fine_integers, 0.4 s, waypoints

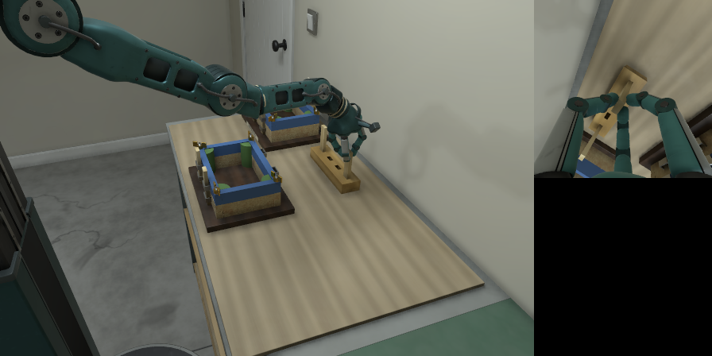R 726 150 127, 22 5 -97, -98 1 -22, 12, tips 0 -16 152, 12 7 151, -11 7 151. Base. Camera 202 -697 709, 26 79 -56, 95 -32 -2
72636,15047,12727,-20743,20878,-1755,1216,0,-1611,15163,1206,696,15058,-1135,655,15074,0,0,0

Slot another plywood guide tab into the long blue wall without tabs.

72646,15047,13710,-20768,20921,-1591,0,0,-761,14764,416,217,14591,-366,188,14608,1,-1,-1
